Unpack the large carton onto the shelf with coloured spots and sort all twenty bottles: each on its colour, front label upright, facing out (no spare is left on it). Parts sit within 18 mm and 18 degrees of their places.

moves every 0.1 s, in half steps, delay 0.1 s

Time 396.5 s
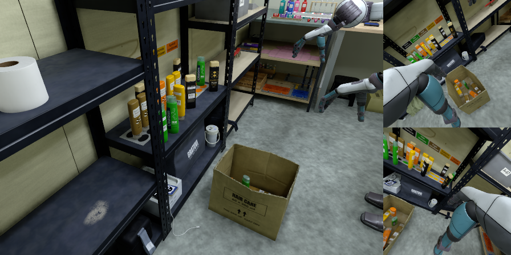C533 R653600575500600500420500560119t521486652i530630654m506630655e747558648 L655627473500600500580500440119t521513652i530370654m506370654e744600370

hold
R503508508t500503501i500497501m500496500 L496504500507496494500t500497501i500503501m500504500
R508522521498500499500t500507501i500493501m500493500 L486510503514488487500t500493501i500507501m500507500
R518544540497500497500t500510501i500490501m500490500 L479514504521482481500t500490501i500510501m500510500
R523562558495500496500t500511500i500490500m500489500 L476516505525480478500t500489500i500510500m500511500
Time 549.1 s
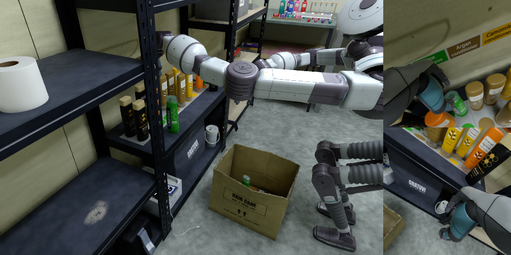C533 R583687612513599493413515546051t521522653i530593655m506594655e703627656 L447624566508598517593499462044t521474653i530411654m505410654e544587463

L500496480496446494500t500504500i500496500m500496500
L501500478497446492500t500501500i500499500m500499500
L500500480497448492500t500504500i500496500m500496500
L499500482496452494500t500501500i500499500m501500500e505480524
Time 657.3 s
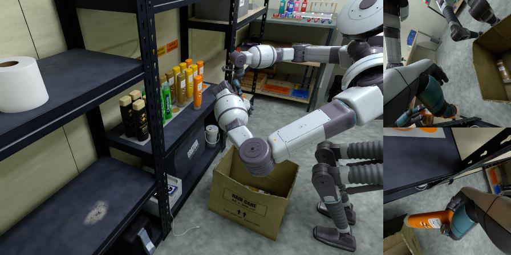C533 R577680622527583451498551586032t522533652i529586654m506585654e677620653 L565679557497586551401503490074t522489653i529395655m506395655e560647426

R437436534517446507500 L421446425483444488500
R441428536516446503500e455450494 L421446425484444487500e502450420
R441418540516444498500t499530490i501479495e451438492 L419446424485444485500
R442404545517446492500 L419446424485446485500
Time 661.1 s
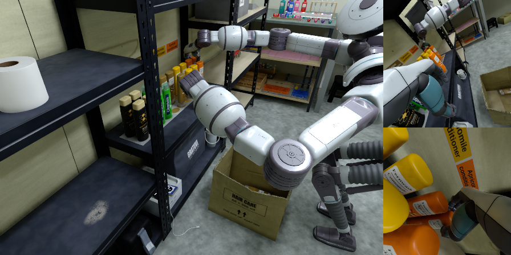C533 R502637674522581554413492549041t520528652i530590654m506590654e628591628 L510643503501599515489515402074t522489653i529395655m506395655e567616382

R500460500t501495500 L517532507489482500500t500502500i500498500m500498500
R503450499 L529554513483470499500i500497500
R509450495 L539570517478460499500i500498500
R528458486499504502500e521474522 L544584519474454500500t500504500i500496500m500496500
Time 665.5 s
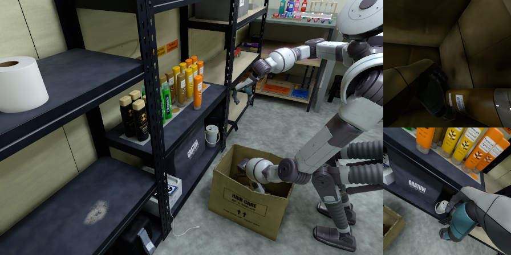C533 R583687612513599493413515546050t521523653i529594654m506594654e700614659 L621817526567572518489485598090t521497653i530387655m506387655e620701463

L504520506
L500512500
L496506489
L489504476t503501500
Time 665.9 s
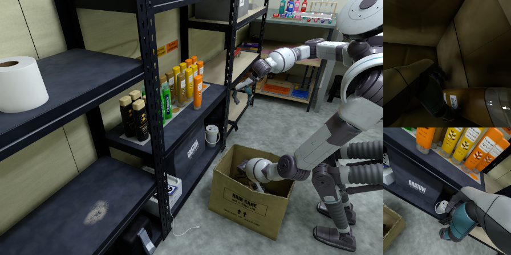C533 R583687612513599493413515546050t521523653i529594654m506594654e700614659 L621820527567572519489485598090t519497653i530387655m506387655e620700469

L479502463t504500500
L474502454t505498500
L471502451t506497501
L473502451t507496501e483498464
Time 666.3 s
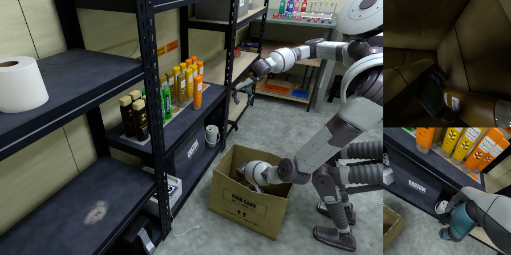C533 R583687612513599493413515546050t521523653i529594654m506594654e700614659 L617820520567572518490484598094t518500652i530387655m506387655e619701463

L475502457t507495501e483496469
L480502465t508494501
L489500476
L493492486t508493501
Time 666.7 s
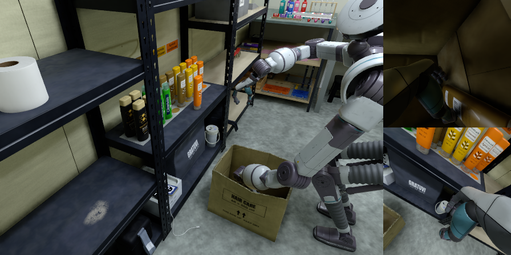C533 R583687612513599493413515546050t521523653i529594654m506594654e700614659 L613820513567572519490484598093t519500652i530387655m506387655e616700456

L497478492t508493502
L499452497t507494501
L499434497t502498501
L499450497t496502500
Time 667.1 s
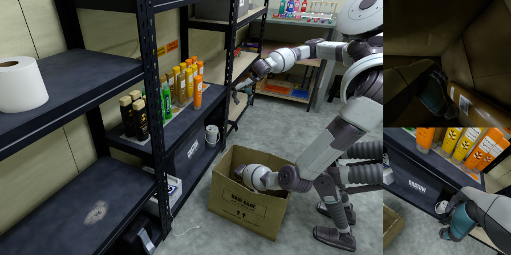C533 R583687612513599493413515546050t521523653i529594654m506594654e700614659 L612813512566573518490485598087t527494654i530387655m506387655e616700450

Lt495503499
Lt495503499
hold
L499498502
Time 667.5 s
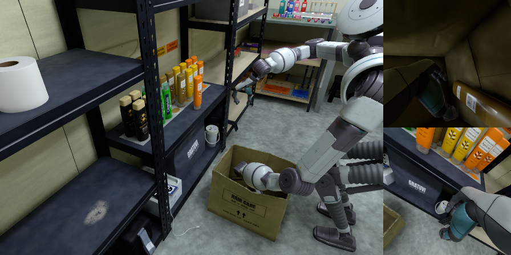C533 R583687612513599493413515546050t521523653i529594654m506594654e700614659 L613809511567572518490485598090t522497653i530387655m506387655e615700446

L499494502501508503500
L497488503504518506500i500501500
L491480505509532510500e481490483
L489474506514542513500t500498500m500502500e474488474
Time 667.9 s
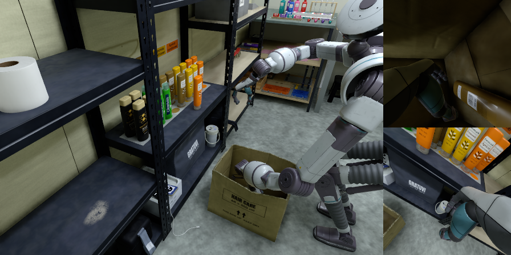C533 R583687612513599493413515546050t521523653i529594654m506594654e700614659 L612807512566574514498483599090t521497653i530387655m506387655e615700445

L487466505518550514500t500497500i500501500m500501500e472484464
L490462502522554514500t500491501i500505501m500503500e471482455
L488456503525556513500t500498500i500503500e467478451
L488458503526554511500t500496500i500502500e465476450
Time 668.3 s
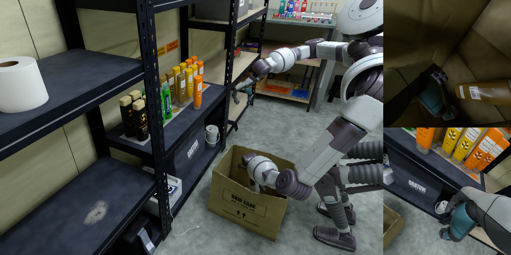C533 R583687612513599493413515546050t521523653i529594654m506594654e700614659 L609800512560580501536471589082t521492654i529390655m506389655e609697438

L488460503527554509500t501487500i500508500m500505500e464472452
L488462503526554505500t500499500i500501500m500503500e464470452
L489466504525554502500t500500499i500503500m500504500e464470456
L491472505523552501500e466472462
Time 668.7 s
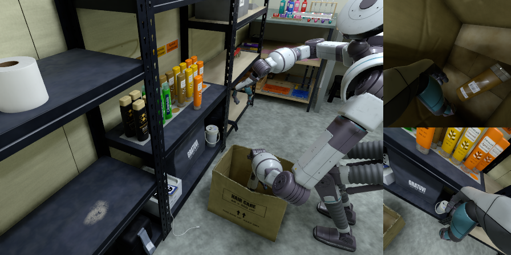C533 R583687612513599493413515546050t521523653i529594654m506594654e700614659 L606792513555584493568460561072t522486654i529394655m506393655e602691428

L491478505520550500500t500501500m500502500e470472468
L493484506519548497500e473474476
L494488508519548497500e475474478
L495490511519552497500e474474480
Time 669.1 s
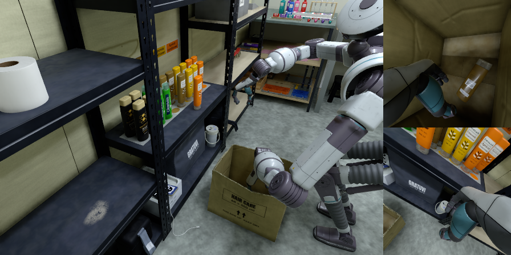C533 R583687612513599493413515546050t521523653i529594654m506594654e700614659 L605788513551585486585454526073t522489653i529395655m506395655e595686422

L495492511518556494500e473474482
L494496513518558494500e471474486
L496500514518558494500e472474488
L499502513518558494500e473474493
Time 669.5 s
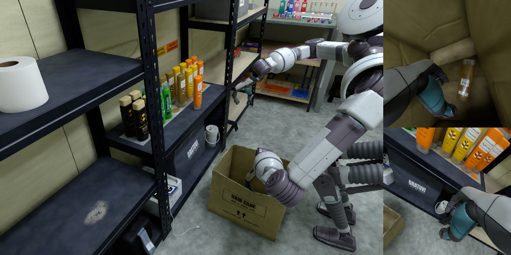C533 R583687612513599493413515546050t521523653i529594654m506594654e700614659 L604787516546586476585450485073t522488653i529395655m506395655e590680419

L499504513516558494500
L499506513517558492500
L500508511517558492500
L500508511517558492500e471476507
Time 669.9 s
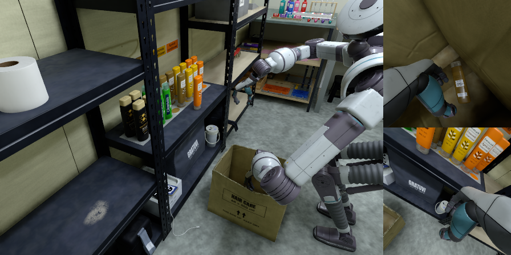C533 R583687612513599493413515546050t521523653i529594654m506594654e700614659 L604788518537587468568451445073t522488653i529395655m506395655e584675418

L502510512515558491500e468474514
L501512513515558489500e470474520
L502514512515558489500e470476524
L502516510514558488500
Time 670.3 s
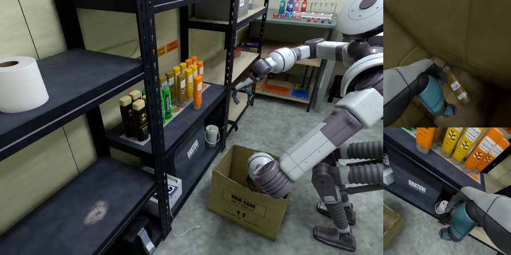C533 R583687612513599493413515546050t521523653i529594654m506594654e700614659 L604790520528589464535455418073t522488653i529395655m506395655e578670420

L503520508513558486500
L502520510513558486500
L502520510510554487500
L503520508508552486500e479486559
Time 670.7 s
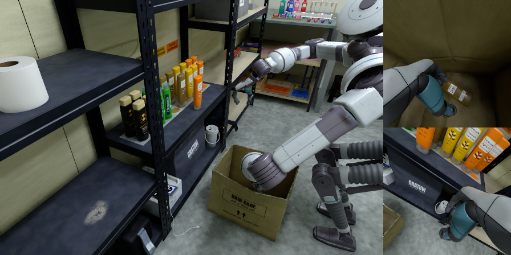C533 R583687612513599493413515546050t521523653i529594654m506594654e700614659 L604794521519591462494462408073t522488653i529395655m506395655e572666428

L503522508508548486500e486492557
L503524508508546486500
L506526507508546486500
L505526504508544486500
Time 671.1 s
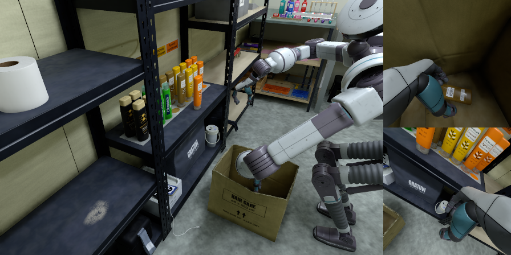C533 R583687612513599493413515546050t521523653i529594654m506594654e700614659 L604799522513591462459470414073t522488653i529395655m506395655e570665439

L506528502509542484500
L505528504508540482500
L506532502509536480500
L505532504509532478500
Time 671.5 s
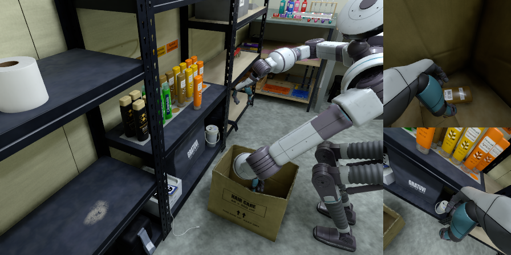C533 R583687612513599493413515546050t521523653i529594654m506594654e700614659 L605805523513592464433481428073t522488653i529395655m506395655e575671446

L504532502509526478500
L503526503509522480500
L502518501504514485500
L502510501502508490500
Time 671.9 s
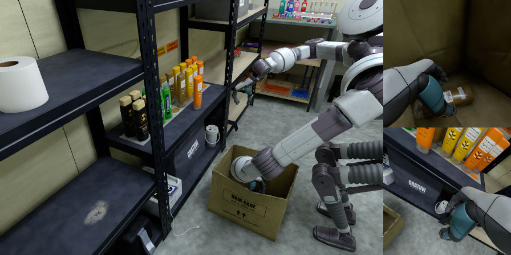C533 R583687612513599493413515546050t521523653i529594654m506594654e700614659 L607810524521592467419497441073t522488653i529395655m506395655e583679454

L500504500
hold
hold
hold
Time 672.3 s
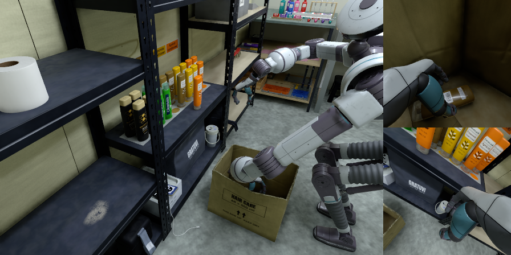C533 R583687612513599493413515546050t521523653i529594654m506594654e700614659 L607811524523591467418500443073t522488653i529395655m506395655e586681457

L498522499e512508518
L496544498e528518536
L501552498e538524543
L500544500t500499500i500501500m500502500
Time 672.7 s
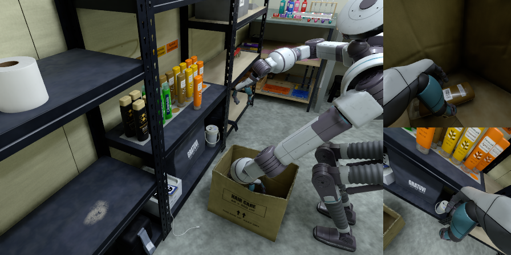C533 R583687612513599493413515546050t521523653i529594654m506594654e700614659 L606817523524591466418500443073t522488653i529395655m506395655e588683461

L499534502m500501500
L500526500t500492500i500504500m500503500
L500514500t500501500i500499500m500501500
Lt500495500i500503500m500502500
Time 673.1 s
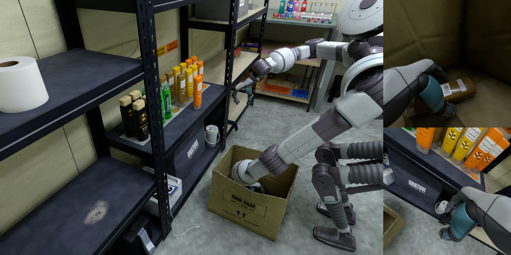C533 R583687612513599493413515546050t521523653i529594654m506594654e700614659 L607823524524591467418500443067t522485654i529397655m506397654e596687468

L498504499t500503500i500499500m499499501
Lt500499500i500501500m499501501
Lt500497500i500503500m499505501
Lt500493500i500507500m499508500
Lt500490500i500510500m499511500
